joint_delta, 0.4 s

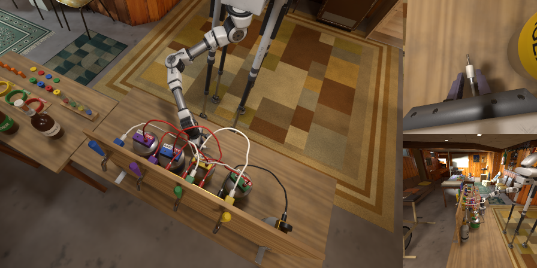R joints 51 66 -99 92 -95 73 -66, 723 79 26, -11 36 -93, 96 29 0, 28. Torso joints 666. Base. Camera 1187 250 1085, -44 -17 -88, -45 89 5

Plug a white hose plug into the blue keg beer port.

R493491491488492489496500 B500500500
